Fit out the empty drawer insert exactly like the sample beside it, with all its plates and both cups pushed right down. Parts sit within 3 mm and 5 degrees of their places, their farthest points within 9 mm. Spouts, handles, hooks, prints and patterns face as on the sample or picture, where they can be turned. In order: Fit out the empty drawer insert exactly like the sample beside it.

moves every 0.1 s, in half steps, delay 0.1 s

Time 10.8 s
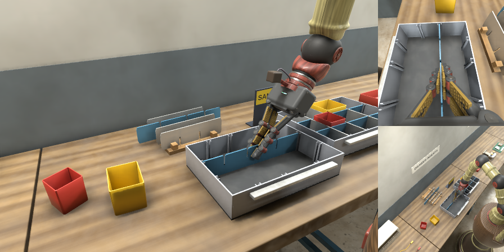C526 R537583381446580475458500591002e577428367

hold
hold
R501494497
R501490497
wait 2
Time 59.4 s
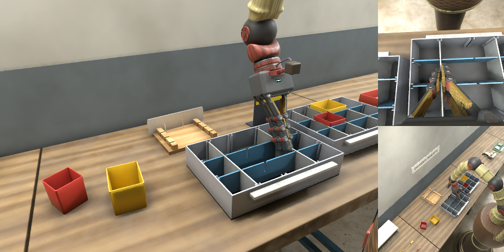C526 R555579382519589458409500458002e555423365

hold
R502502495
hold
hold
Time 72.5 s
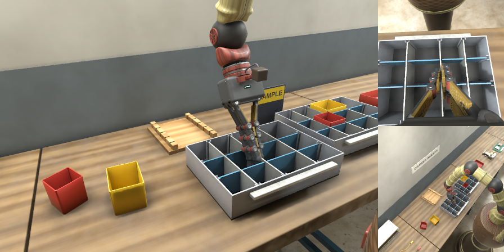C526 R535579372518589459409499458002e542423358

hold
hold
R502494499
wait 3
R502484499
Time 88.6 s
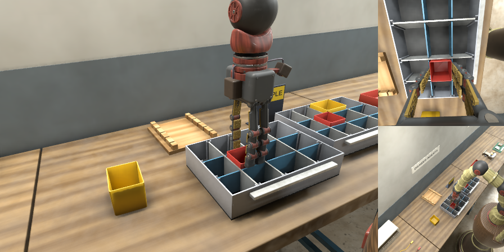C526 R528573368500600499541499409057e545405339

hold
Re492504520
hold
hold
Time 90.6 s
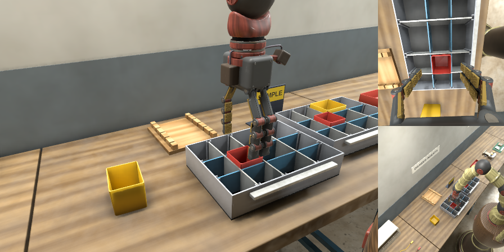C526 R524565367499600500541500409102e545399335

R390480478500502500500
R386492475498504501500
R389494476
R391498475499504503500
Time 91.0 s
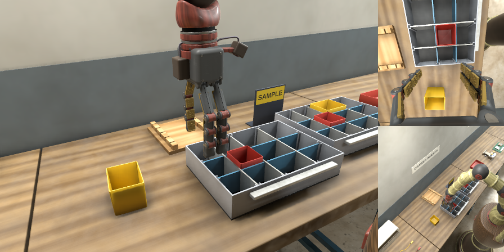C526 R501561362501600500539500408102e535398328

R391498475501504502500
R391500475
R393506476499502503500
R404514480499504503500
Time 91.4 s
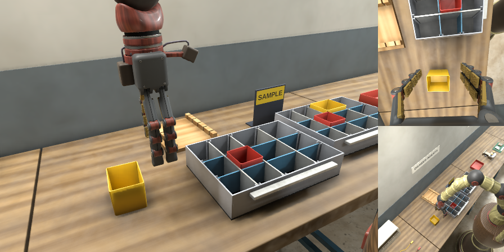C526 R479562357501600500537500407102e523402323

R423518486
R452522491
R479520495
R496512497
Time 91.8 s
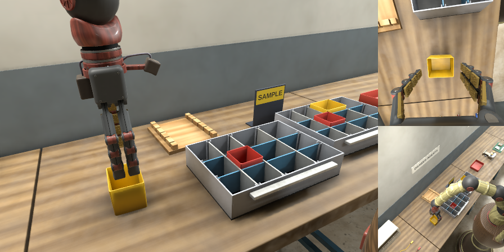C526 R464566354501600500535500406102e513409321

hold
hold
R503512501
R503526501498500501500
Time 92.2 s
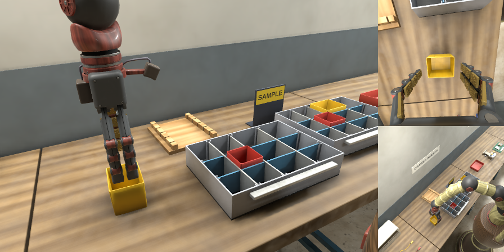C526 R464567354500600500535500406102e512410321

R504534500
R503528501
R503518501
R504510498
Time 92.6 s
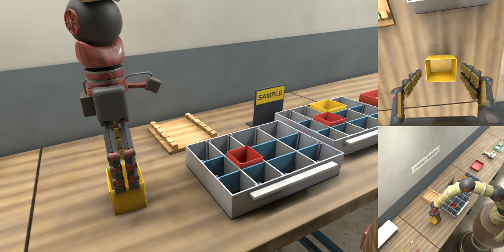C526 R464575355500600499535499406102e510416324

R504502498
hold
hold
R503496501500500500476
hold
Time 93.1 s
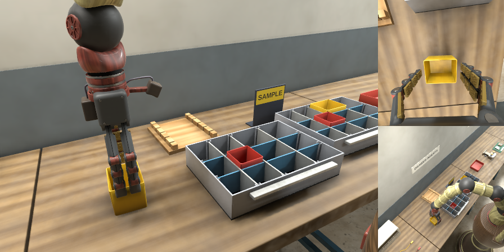C526 R464575354500600499535499406102e509416324

hold
hold
hold
hold
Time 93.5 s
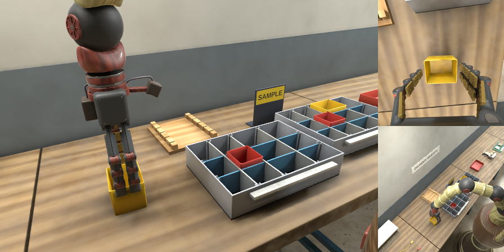C526 R464575355500600499535499406095e509416324

hold
hold
R502494499
R502474499500500500493
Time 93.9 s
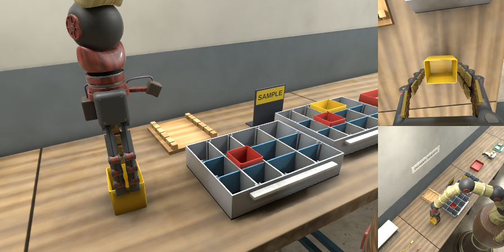C526 R464575355500600499535499406083e509416324

R504446500500502500504
R507414501
R515400503500506500500
R535412516500518500500
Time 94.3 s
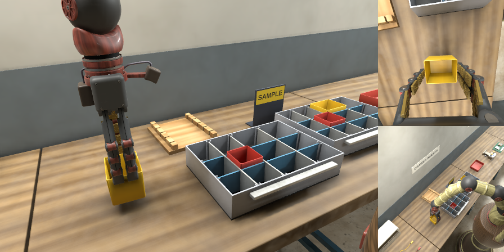C526 R464564355500600500534500406083e516406320

R556438525499530498500
R568468532499538498500
R569484534499538498500
R568496532500538500500
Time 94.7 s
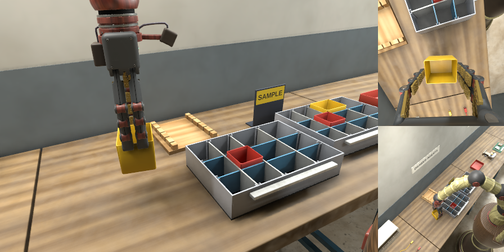C526 R475553360500600499513499401083e525399321

R568496532500538500500
R570496531502538499500
R570496531502538499500
R569498530500538500500
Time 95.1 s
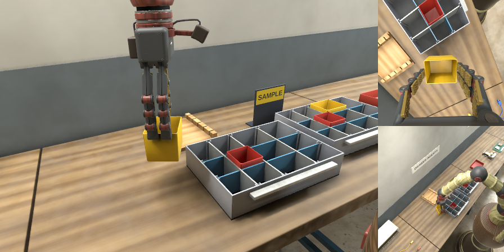C526 R488553367499600500486500401083e532397325

R568498532499538498500
R568496532499538498500
R568496532502538499500
R570496531502538499500
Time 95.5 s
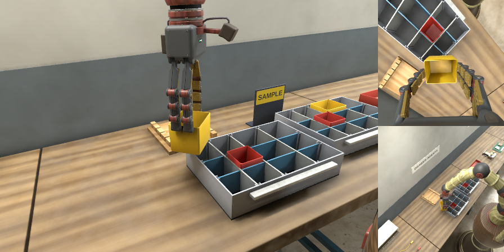C526 R500553373500600499463499407083e537396328

R570496531502538499500
R570496531499538498500
R568498532499538498500
R568498532500538500500
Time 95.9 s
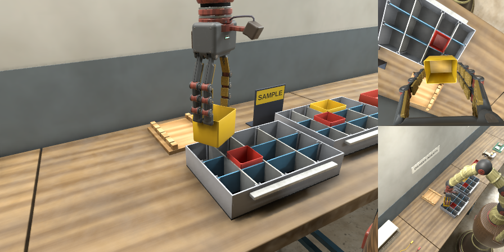C526 R514553379499600500439499421083e545395332

R568498532502538499500
R569498530502538499500
R567500531502536499500
R561508527500534500500
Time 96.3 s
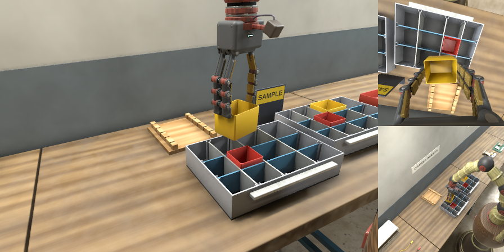C526 R527553386499600500420499440083e552395336

R550514524499528498500
R532520515501518497500
R517520507502510499500
R506512499
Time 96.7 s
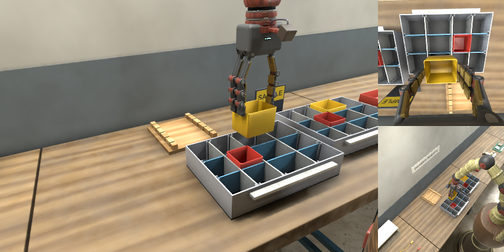C526 R538556392500600499410499457083e557398340

hold
hold
hold
hold
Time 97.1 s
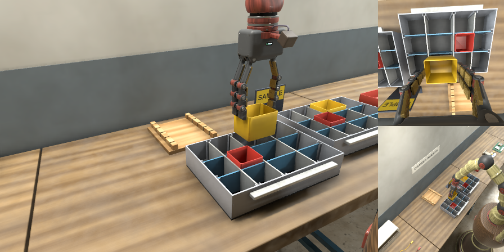C526 R538558392500600500409500459083e557399341

Re489502514
hold
hold
R501504497
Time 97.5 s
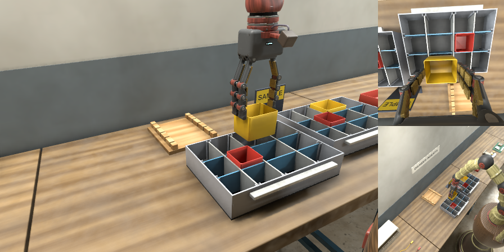C526 R538558392500600500409500458083e557398342

R498510496500498500500
R500520496
R499528498
R501540497
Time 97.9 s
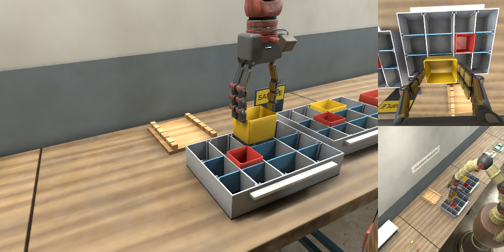C526 R538561392500600500409500458083e556401344

R501546497
R502546499
R502540499
R501530497
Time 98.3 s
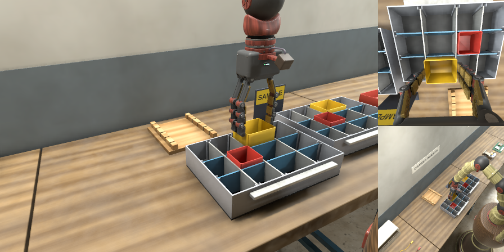C526 R538570392500600499409500458083e554407348

R501520497
R501508497
hold
hold
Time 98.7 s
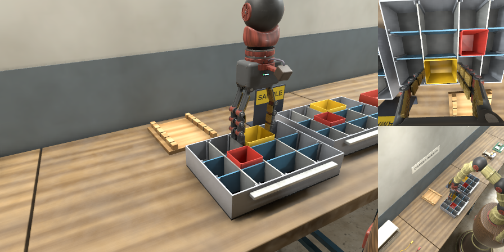C526 R538574392500600500409500458083e554410351

R501504497500500500521
hold
hold
hold
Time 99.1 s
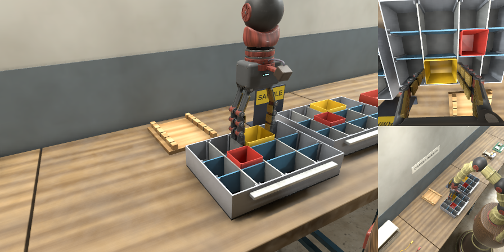C526 R538575392500600499409500458089e553411351

hold
hold
hold
hold
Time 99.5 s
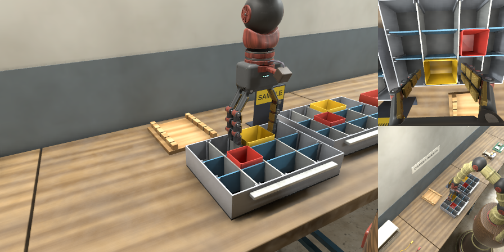C526 R538575391500600500409500458104e553410351

R502486499
R500466500
R502440499
R502418495
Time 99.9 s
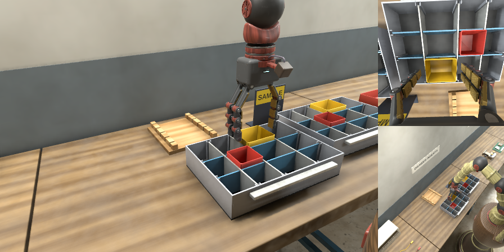C526 R538571392500600500409500458104e554408350

R503406492
R503402489
R509416478
R516444460
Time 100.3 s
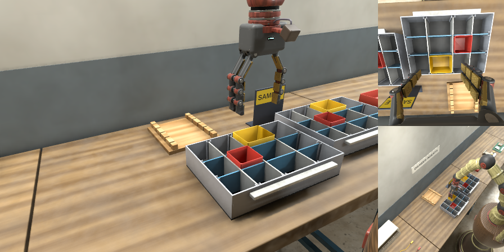C526 R539551389500600500409500458104e559393337

R517470458
R513488464
R508494480
R503500489
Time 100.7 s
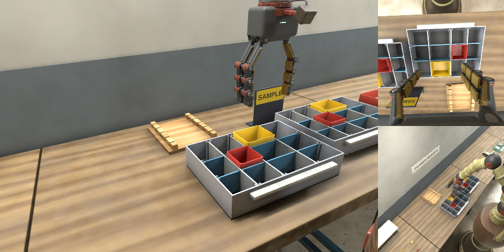C526 R541548383500600500409500458104e561389332

R503498496
hold
hold
hold
hold
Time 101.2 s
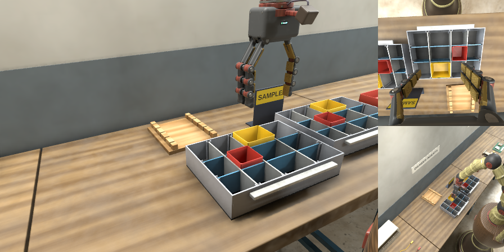C526 R542548382500600500409500458104e561389331

R500498496
hold
hold
hold
hold
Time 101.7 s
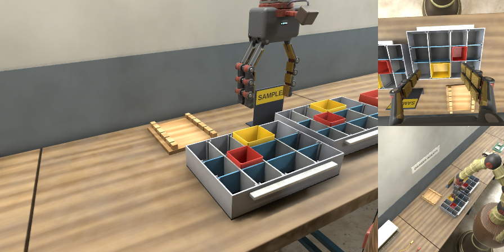C526 R542548382500600500409500458104e561389331

hold
hold
hold
hold
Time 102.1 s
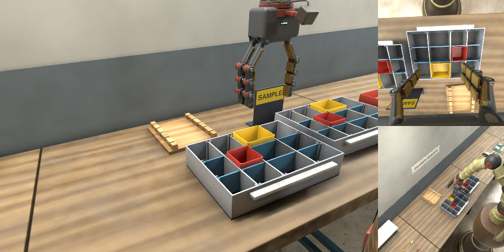C526 R542548382500600500409500458104e561389331

hold
hold
hold
hold
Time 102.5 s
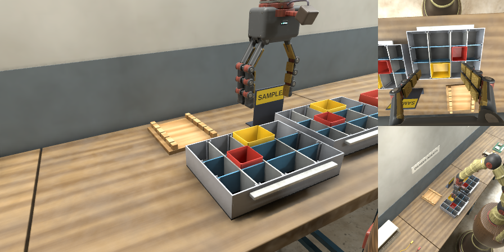C526 R542548382500600500409500458104e561389331

done
